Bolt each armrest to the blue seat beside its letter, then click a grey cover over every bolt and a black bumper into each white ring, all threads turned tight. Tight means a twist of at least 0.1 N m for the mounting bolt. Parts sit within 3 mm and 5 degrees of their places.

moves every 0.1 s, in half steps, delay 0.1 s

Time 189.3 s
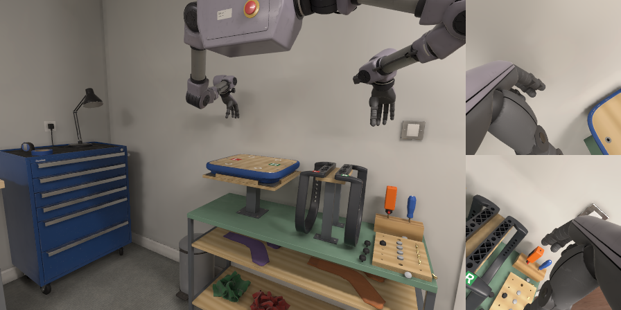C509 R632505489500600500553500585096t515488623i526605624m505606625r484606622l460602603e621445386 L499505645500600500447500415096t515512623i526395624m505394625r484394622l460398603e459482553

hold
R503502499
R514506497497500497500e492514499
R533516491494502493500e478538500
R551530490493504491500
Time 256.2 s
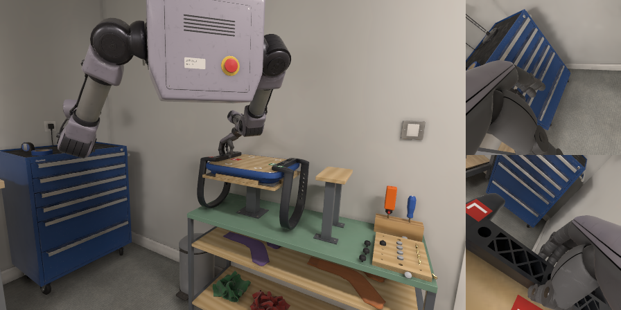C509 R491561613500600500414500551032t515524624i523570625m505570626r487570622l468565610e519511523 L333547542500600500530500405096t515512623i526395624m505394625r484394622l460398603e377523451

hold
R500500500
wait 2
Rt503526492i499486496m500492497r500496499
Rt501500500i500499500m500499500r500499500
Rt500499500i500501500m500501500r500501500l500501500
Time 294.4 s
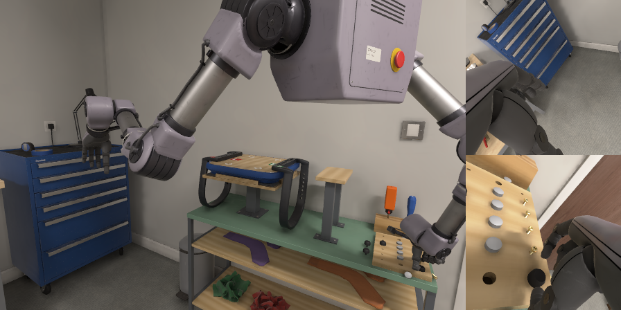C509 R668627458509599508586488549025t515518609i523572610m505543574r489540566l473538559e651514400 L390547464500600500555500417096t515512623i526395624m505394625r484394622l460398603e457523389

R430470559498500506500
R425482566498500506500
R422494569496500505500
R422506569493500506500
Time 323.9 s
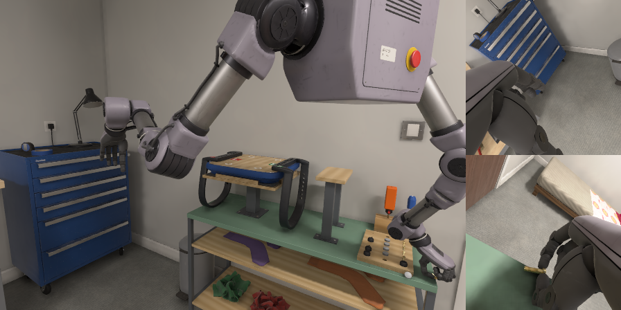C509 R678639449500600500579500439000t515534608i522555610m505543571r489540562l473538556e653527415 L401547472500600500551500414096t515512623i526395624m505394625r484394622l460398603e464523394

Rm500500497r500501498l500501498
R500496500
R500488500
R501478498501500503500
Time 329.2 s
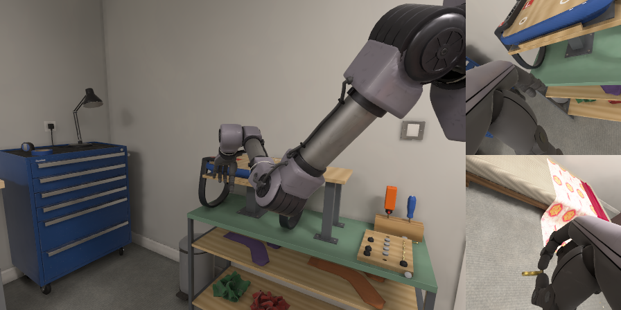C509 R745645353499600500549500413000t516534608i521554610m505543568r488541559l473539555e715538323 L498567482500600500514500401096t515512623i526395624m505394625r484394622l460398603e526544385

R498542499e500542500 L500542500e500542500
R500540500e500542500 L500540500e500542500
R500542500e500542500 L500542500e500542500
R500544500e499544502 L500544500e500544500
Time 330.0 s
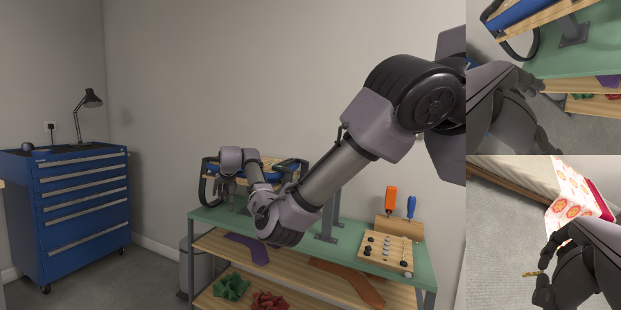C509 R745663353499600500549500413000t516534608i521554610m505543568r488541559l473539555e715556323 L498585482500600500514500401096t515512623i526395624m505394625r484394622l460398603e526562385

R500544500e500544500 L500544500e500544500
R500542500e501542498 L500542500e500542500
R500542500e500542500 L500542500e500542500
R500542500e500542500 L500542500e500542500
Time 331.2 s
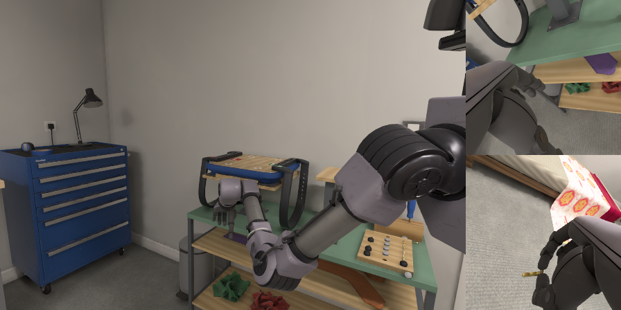C509 R745691353499600500549500413000t516534608i521554610m505543568r488541559l473539555e715583323 L498613482500600500514500401096t515512623i526395624m505394625r484394622l460398603e526589385

R500542500e500542500 L500542500e500542500
R501540498e501540498 L500538500e500540500
R500542500e500542500 L500542500e500542500
R500542500e500542500 L500542500e500542500
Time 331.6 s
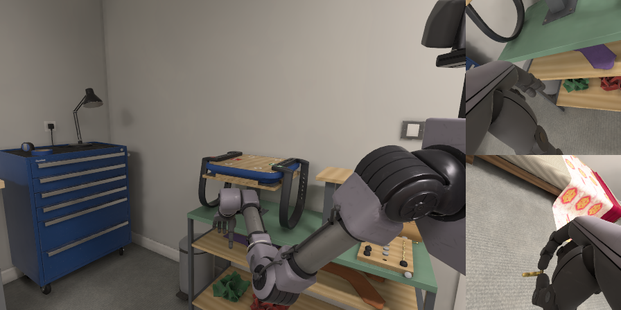C509 R745699353499600500549500413000t516534608i521554610m505543568r488541559l473539555e715592323 L498621482500600500514500401096t515512623i526395624m505394625r484394622l460398603e526598385

R500538500e501540498 L500540500e500540500
R500536500e503538497 L500536500e499540502
R500528500e507532494 L500528500e497538503
R500520500e506522496 L500518500e497528501
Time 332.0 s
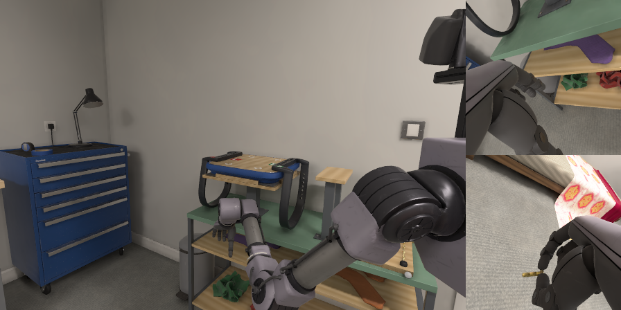C509 R745707353499600500549500413000t516534608i521554610m505543568r488541559l473539555e716600322 L498629482500600500514500401096t515512623i526395624m505394625r484394622l460398603e526606385

R500514500e503514499 L500512500e499516502
L500506500
hold
hold
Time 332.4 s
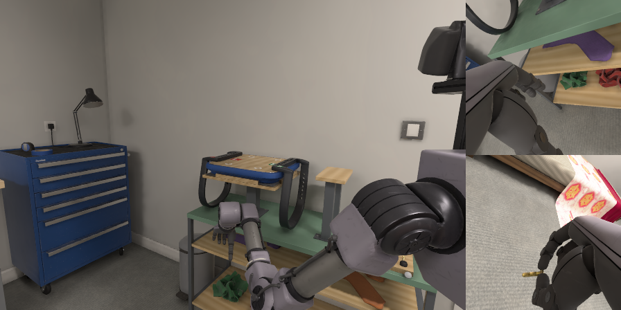C509 R745709353499600500549500413000t516534608i521554610m505543568r488541559l473539555e716602322 L498631482500600500514500401096t515512623i526395624m505394625r484394622l460398603e526608385

hold
R500496511500494500500 L500502500
R500488523500488500500
R496480537500478500500
R493474547500468500500
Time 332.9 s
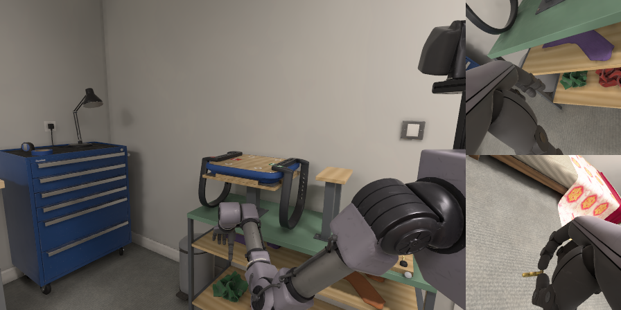C509 R745708356499600500554500416000t516534608i521554610m505543568r488541559l473539555e716602322 L498631482500600500514500401096t515512623i526395624m505394625r484394622l460398603e526608385

R490468554499464497500
R489466556499462497500
R490466558499462497500
R490466558499460497500
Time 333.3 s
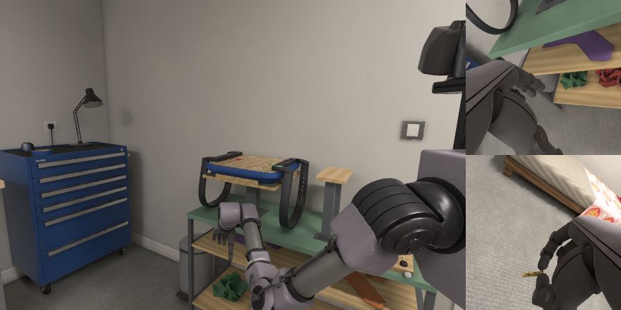C509 R743701367500600499575499434000t516534608i521554610m505543568r488541559l473539555e714603321 L498631482500600500514500401096t515512623i526395624m505394625r484394622l460398603e526608385

R490466558499462497500
R488464558497462497500
R488464558497462497500
R488462560500462496500
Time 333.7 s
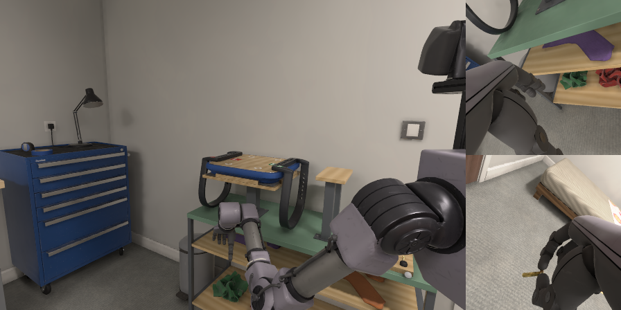C509 R741693379503600497590496457000t516534608i521554610m505543568r488541559l473539555e712604322 L498631482500600500514500401096t515512623i526395624m505394625r484394622l460398603e526608385

R488462560500462496500
R488462560498462495500
R486462559498460495500
R485462561500460496500
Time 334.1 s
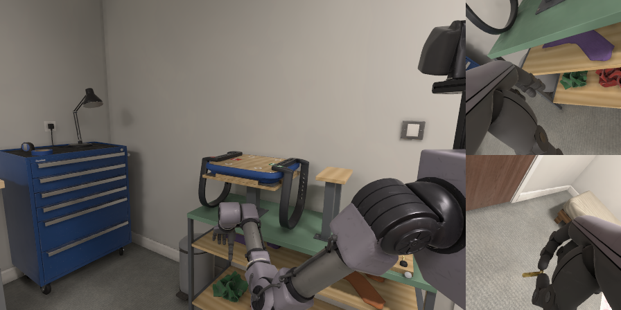C509 R738685392507600497598493484000t516534608i521554610m505543568r488541559l473539555e710606322 L498632482500600500514500401096t515512623i526395624m505394625r484394622l460398603e526608385

R486462559498462495500
R486462559498462495500
R484460558498462495500
R484460558498462495500
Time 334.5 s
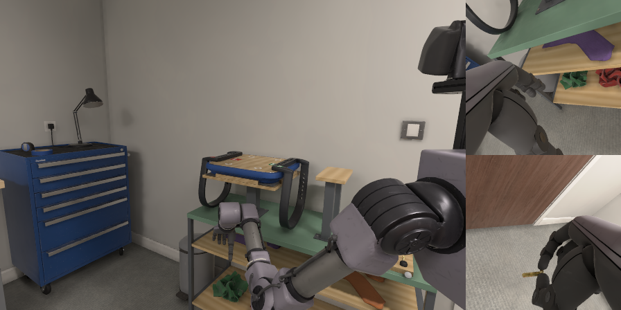C509 R735677404511599498599489513000t516534608i521554610m505543568r488541559l473539555e710607324 L498631482500600500514500401096t515512623i526395624m505394625r484394622l460398603e526608385

R484460558498462493500
R484462558498462493500
R482462557498462493500
R482460557498462493500
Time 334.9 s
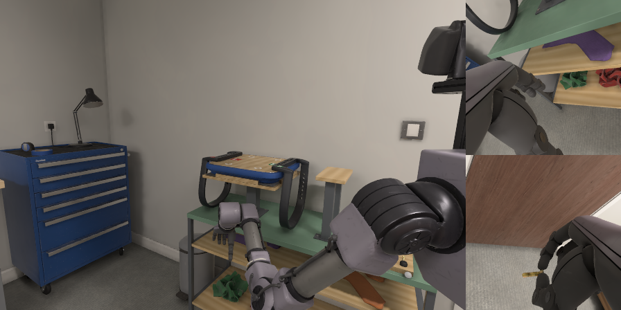C509 R732668417517599500591485540000t516534608i521554610m505543568r488541559l473539555e710609327 L498632482500600500514500401096t515512623i526395624m505394625r484394622l460398603e526608385

R482460557498462493500
R482460557499462491500
R482462557499464491500
R480462557499462491500
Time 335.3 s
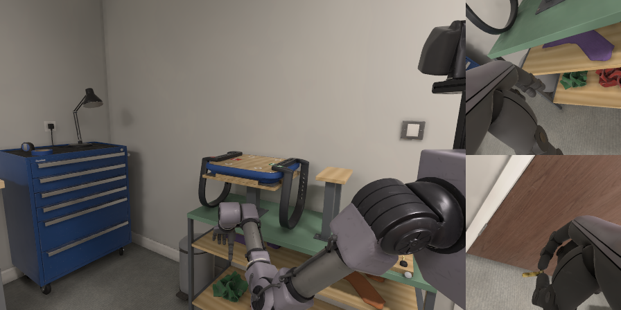C509 R728660429522597504575480563000t516534608i521554610m505543568r488541559l473539555e711610331 L498632482500600500514500401096t515512623i526395624m505394625r484394622l460398603e526608385

R481462555499462491500
R479462554499464491500
R478462556500462489500
R479462554502462490500
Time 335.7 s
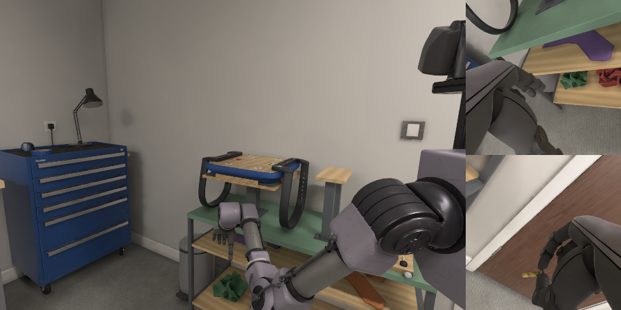C509 R724652441527596510554477581000t516534608i521554610m505543568r488541559l473539555e712612336 L498632482500600500514500401096t515512623i526395624m505394625r484394622l460398603e526608385

R479462554502462490500
R479462554500464489500
R479464554502464488500
R477464553502462488500
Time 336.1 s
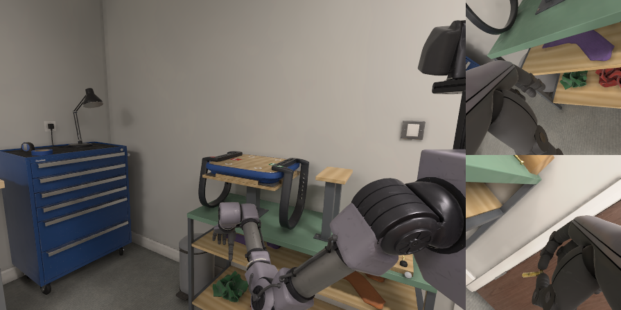C509 R719644453531593518528473592000t516534608i521554610m505543568r488541559l473539555e714613343 L498632482500600500514500401096t515512623i526395624m505394625r484394622l460398603e526608385

R478466552502464488500
R478466552502464488500
R477466553502462488500
R476468551502464488500
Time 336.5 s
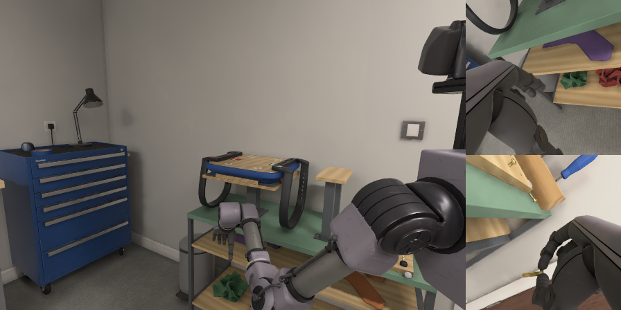C509 R715636464533590528500470595000t516534608i521554610m505543568r488541559l473539555e717614350 L498632482500600500514500401096t515512623i526395624m505394625r484394622l460398603e526608385

R476468551502464488500
R477472549504464489500
R477474549505464487500
R477476549505464487500
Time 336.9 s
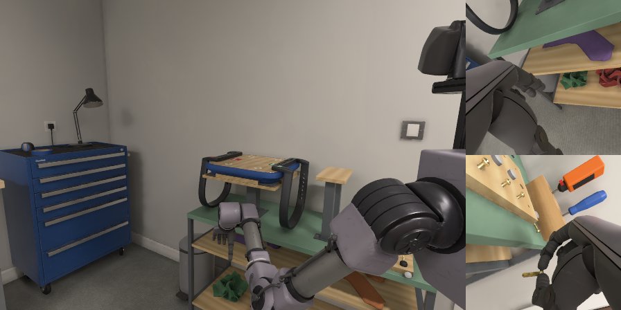C509 R709630476532586539472469591000t516534608i521554610m505543568r488541559l473539555e719614359 L498632482500600500514500401096t515512623i526395624m505394625r484394622l460398603e526608385

R476478551505464487500
R476482551505462487500
R477484549507464488500
R475484548507464488500
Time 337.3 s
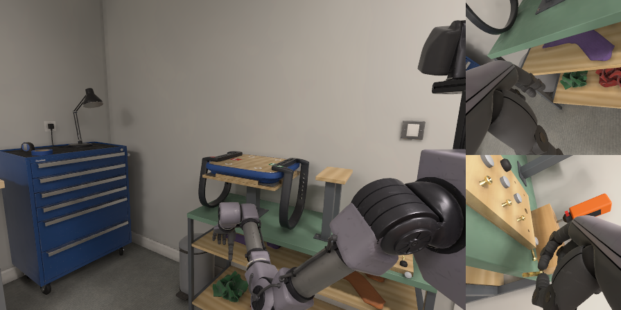C509 R704625487529581551446470578000t516534608i521554610m505543568r488541559l473539555e720614369 L498632482500600500514500401096t515512623i526395624m505394625r484394622l460398603e526608385

R475488548507464488500
R475490548507462488500
R475494548509464488500
R476496546509464488500
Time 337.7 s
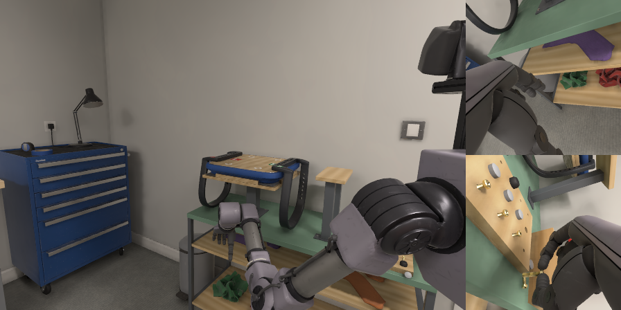C509 R698623497521576562425472560000t516534608i521554610m505543568r488541559l473539555e720613379 L498631482500600500514500401096t515512623i526395624m505394625r484394622l460398603e526608385

R474500546511464489500
R474504546511464489500
R475506544511464489500
R479510539510468491500
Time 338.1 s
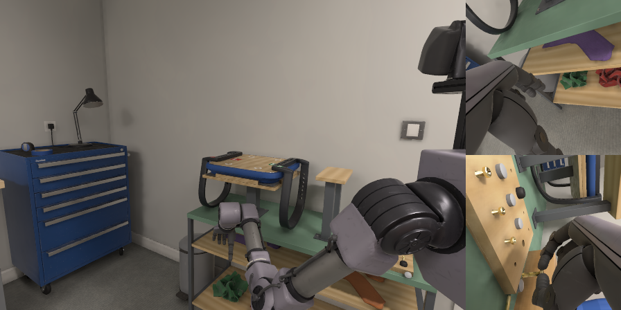C509 R692623507510569571410475536000t516534608i521554610m505543568r488541559l473539555e718612389 L498632482500600500514500401096t515512623i526395624m505394625r484394622l460398603e526608385

R485518527507476494500
R490526515503486497500
R494520504
hold
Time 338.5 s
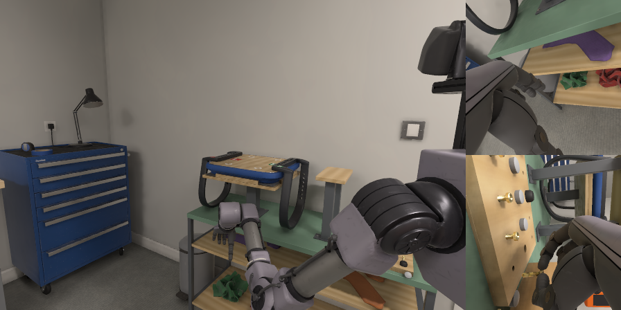C509 R689626513502566575405478522000t516534608i521554610m505543568r488541559l473539555e716612394 L498632482500600500514500401096t515512623i526395624m505394625r484394622l460398603e526608385

hold
R502500501
hold
hold
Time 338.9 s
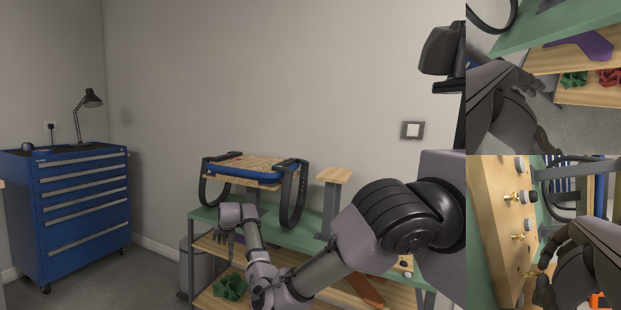C509 R689627513502566575405478522000t516534608i521554610m505543568r488541559l473539555e716612394 L498632482500600500514500401096t515512623i526395624m505394625r484394622l460398603e526608385

R498500493498500499500
R498500489494500500500
R498500484491500501500
R497498486491500501500
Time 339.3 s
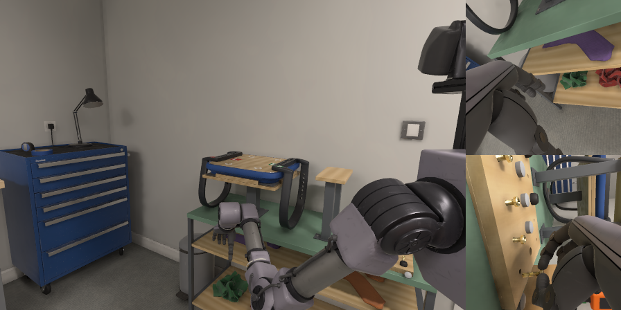C509 R689627511502569573405478522000t516534608i521554610m505543568r488541559l473539555e716612393 L498632482500600500514500401096t515512623i526395624m505394625r484394622l460398603e526608385

R497502490494500500500
R499506497
R499510502
R499510502
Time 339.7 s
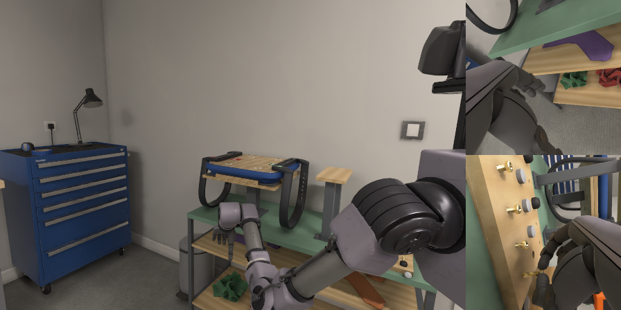C509 R688628509502571571405479523000t516534608i521554610m505543568r488541559l473539555e716612393 L498632482500600500514500401096t515512623i526395624m505394625r484394622l460398603e526608385

R499510502
R500508500i500497499
R500508500t500502500
R500508500
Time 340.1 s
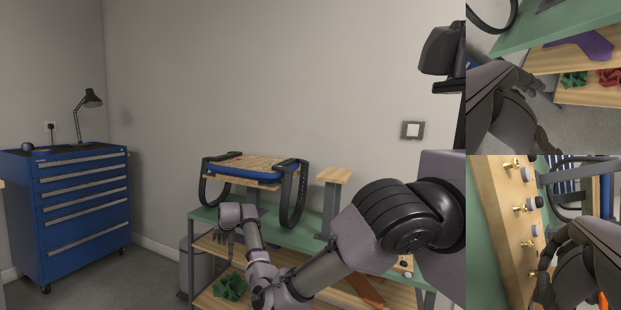C509 R688630510502571571405479523000t516537607i521551608m505543568r488541559l473539555e715612392 L498632482500600500514500401096t515512623i526395624m505394625r484394622l460398603e526608385

R499506502t499499500i500502500m500500501r500500502l500500501
Rt500495501i501508501m500500504r500499505l500499503
Rt500493501i501511501m500500506r500499506l500499504
Rm500500505l500499504
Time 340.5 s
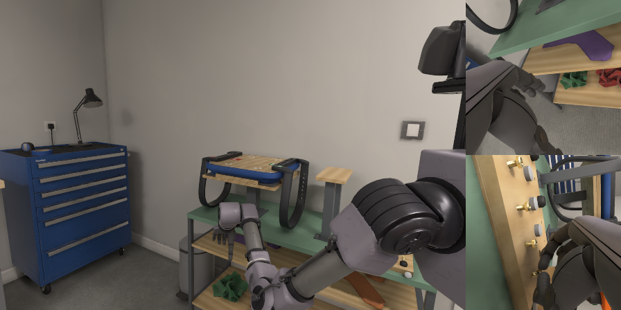C509 R688631510502571571405479523002t516534608i522557609m505543571r489540564l473538557e715613393 L498632482500600500514500401096t515512623i526395624m505394625r484394622l460398603e526608385

hold
Rr500500501
hold
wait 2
R502502501494500500500t500499500i500501500
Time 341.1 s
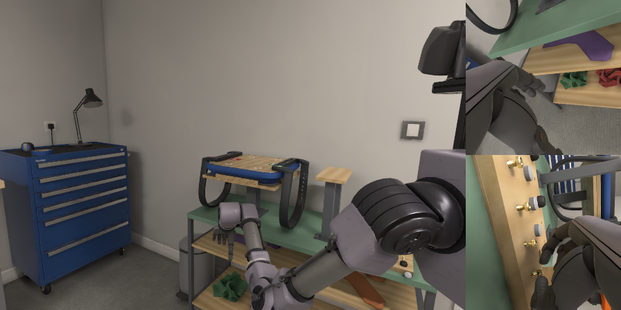C509 R688631510502571571405479523007t516531608i522562610m505543574r489540566l473537560e715613393 L498632482500600500514500401096t515512623i526395624m505394625r484394622l460398603e526608385

R503504503487500501500t499497500i500503500
R503504508478500502500
R505504510470500501500t500498500
R503502508465500502500
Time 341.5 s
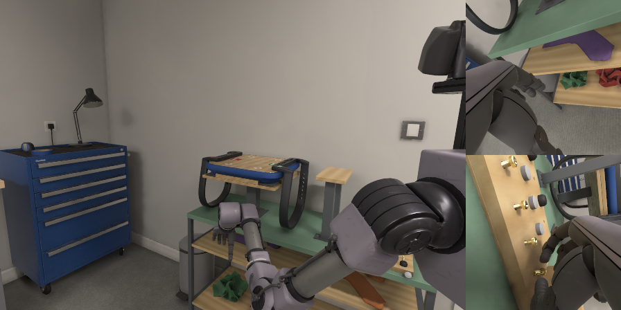C509 R689632510501580559405482526011t515528608i522565610m505543574r489540566l473537560e713611399 L498632482500600500514500401096t515512623i526395624m505394625r484394622l460398603e526608385

R500500504463500501500
R501500503461500500500
R501500503461500502500
R501500503461500502500
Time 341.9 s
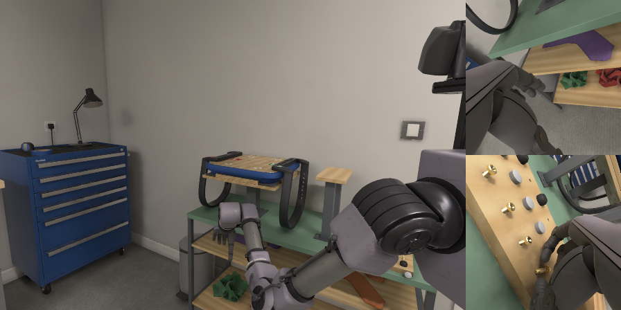C509 R689633510500594535405489529011t516528608i522565610m505543574r489540566l473537560e709607411 L498632482500600500514500401096t515512623i526395624m505394625r484394622l460398603e526608385

R499500502461500500500
R499500502463500501500
R499500502468500500500
R502500501474500501500
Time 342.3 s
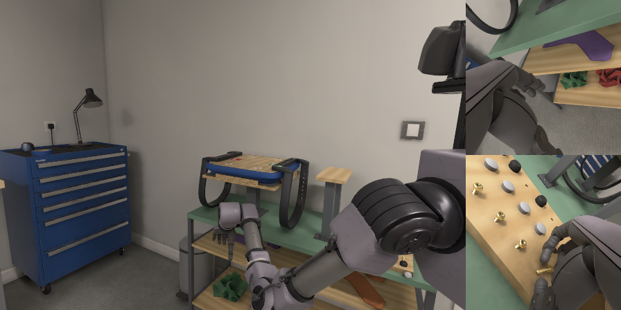C509 R689633510499600510405496531011t516528608i522565610m505543574r489540566l473537560e703600422 L498631482500600500514500401096t515512623i526395624m505394625r484394622l460398603e526608385

R500500500480500501500
R500500500489502500500
hold
hold
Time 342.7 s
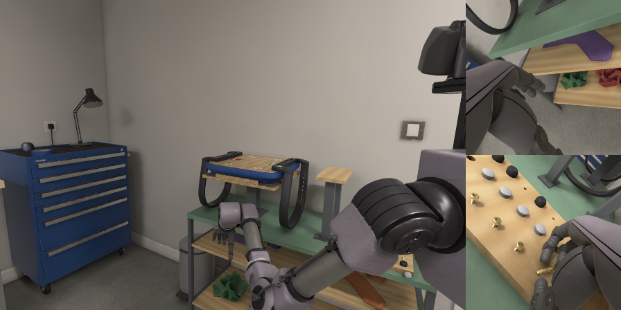C509 R689633509499600500405499532011t516528608i522565610m505543574r489540566l473537560e701597426 L498632482500600500514500401096t515512623i526395624m505394625r484394622l460398603e526608385

R500482500
R498464495
R481456471499504497500
R460462442499508497500
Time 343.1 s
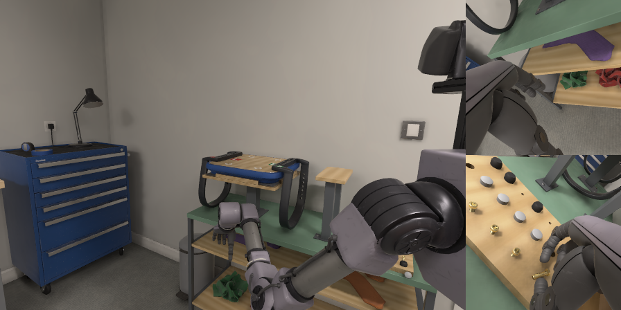C509 R688627507500600500406500533011t516528608i522565610m505543574r489540566l473537560e702598425 L498631482500600500514501401096t515512623i526395624m505394625r484394622l460398603e526608385

R444474418499510497500
R440486406499512497500
R439494402498514499500
R441498402499516502500
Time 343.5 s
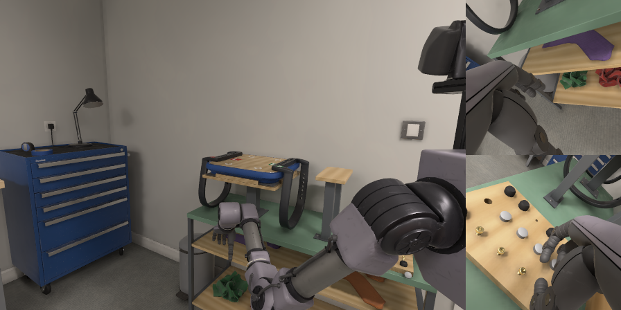C509 R676623489502600500409502541011t516528608i522565610m505543574r489540566l473537560e702610410 L498632482500600500514500401096t515512623i526395624m505394625r484394622l460398603e526608385

R446502402499514502500
R450508408499512504500
R468522438499508504500
R485534473
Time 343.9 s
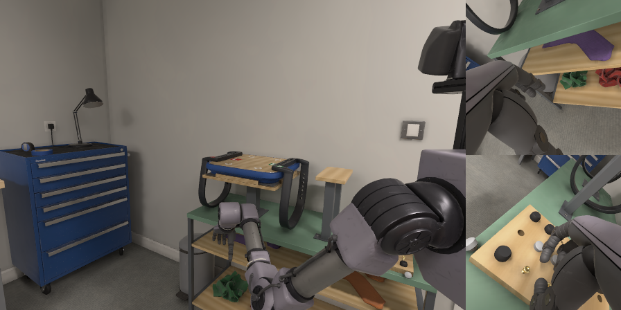C509 R667625471500600500413500549011t516528608i522565610m505543574r489540566l473537560e697619394 L498632481500600500514500401096t515512623i526395624m505394625r484394622l460398603e526608385

R496526494
hold
hold
hold
R494510510500502500500
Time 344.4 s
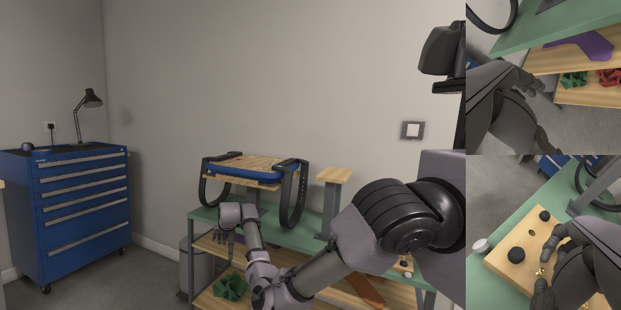C509 R666628470500600500413500549011t516528608i522565610m505543574r489540566l473537560e696620392 L498632482500600500514500401096t515512623i526395624m505394625r484394622l460398603e526608385

R490520520
R488526519500502500500
R495524509
R499516502
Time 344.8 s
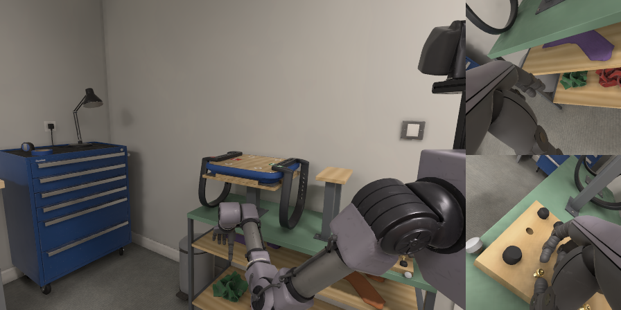C509 R664632473500600500414500550011t516528608i522565610m505543574r489540566l473537560e691621392 L498631482500600500514500401096t515512623i526395624m505394625r484394622l460398603e526608385

hold
R500500500
Rt500503500i500498500
Rt500506500i500495500
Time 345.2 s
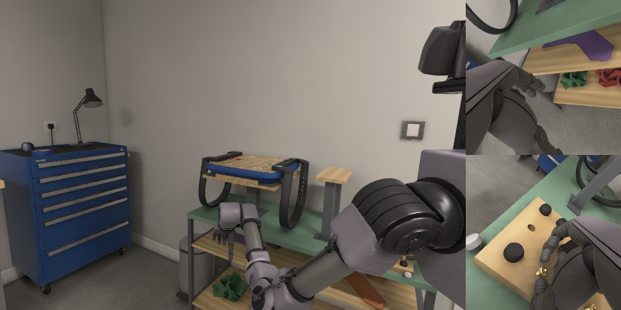C509 R664633473500600500414500550011t516528608i522565610m505543574r489540566l473537560e691621392 L498632482500600500514500401096t515512623i526395624m505394625r484394622l460398603e526608385

hold
Ri500495500
Ri500495500
Rt500501500i500495500
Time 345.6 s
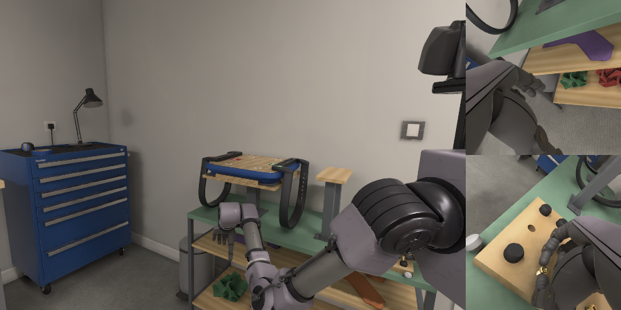C509 R664633473500600500414500550003t516534608i522559610m505543574r489540566l473537560e691621392 L498632482500600500514500401096t515512623i526395624m505394625r484394622l460398603e526608385

Rt500502500i500495500
Rt500500499i500499499
Rt500501498i500499498m500500498r500500498l500500498
Rm500500497r500500497
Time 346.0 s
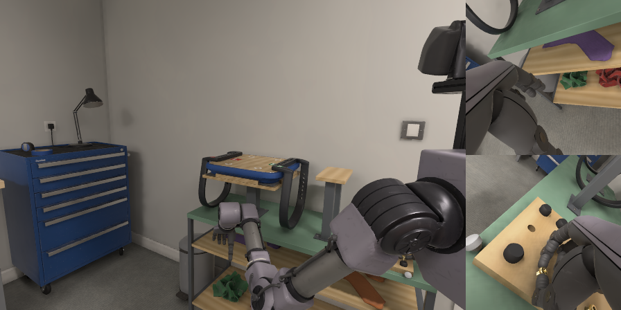C509 R664633473500600500414500550001t515533608i522556610m505543574r489540566l473537560e691621392 L498632482500600500514500401096t515512623i526395624m505394625r484394622l460398603e526608385

Rt501504499i500497499m500500497l500500497
Rm500500497r500500497
Rr500501498l500501498
R500498500t500502500m500500498r500501498
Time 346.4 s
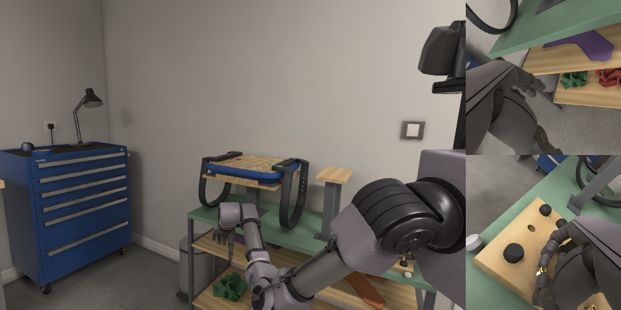C509 R664633473500600500414500550000t516535608i522556610m505543570r489540562l473537556e691621392 L498632482500600500514500401096t515512623i526395624m505394625r484394622l460398603e526608385

R500482500l500501499
R500464500
R500456500
R502460501
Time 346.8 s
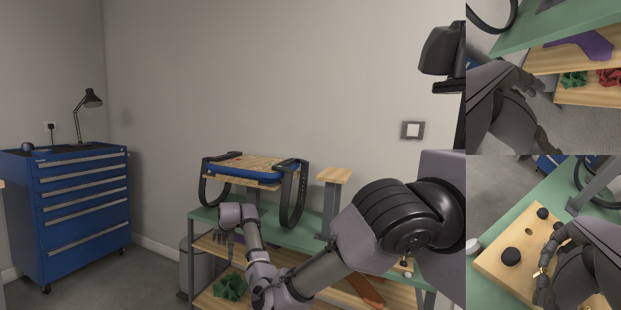C509 R664629473500600500414500550000t515534608i522555610m505543569r489541561l473539555e691620394 L498632482500600500514500401096t515512623i526395624m505394625r484394622l460398603e526608385

R500474500
hold
hold
hold
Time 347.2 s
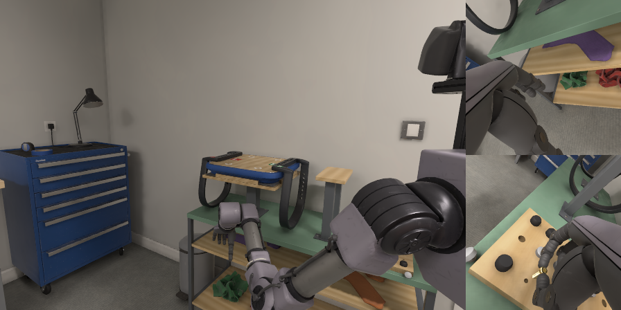C509 R664624473500600500414500550000t515534608i522555610m505543569r489541561l473539555e692619396 L498632482500600500514500401096t515512623i526395624m505394625r484394622l460398603e526608385

hold
R502496501 L500496500
R500490500e502488501 L500490500e500488500
R500482500e500478500 L500480500e500480500
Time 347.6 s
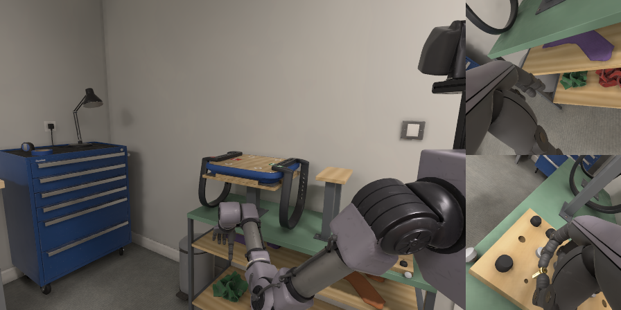C509 R664623473500600500414500550000t515534608i522555610m505543569r489541561l473539555e692619396 L498631482500600500514500401096t515512623i526395624m505394625r484394622l460398603e526607385

R499474502e498470499 L499474502e500472500
R500468500e500466500 L500468500e500466500
R500460500e500460500 L500460500e500460500
R500454500e501456503 L500454500e500456500
